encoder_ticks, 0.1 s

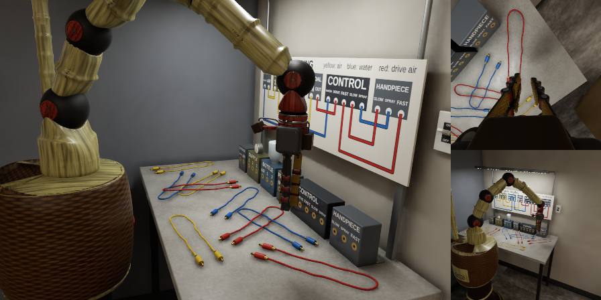R joints 39 27 17 85 -1 51 3, 526 -399 192, -1 -1 -100, -66 -76 1, 24. Torso joints 257. Base. Camera 129 -1084 516, 32 91 -26, 94 -33 2
2488,2351,2243,3021,2042,2623,2078,24,257,0,0,2048

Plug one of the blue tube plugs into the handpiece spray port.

2445,2391,2248,2990,2050,2606,2246,24,257,0,0,2048
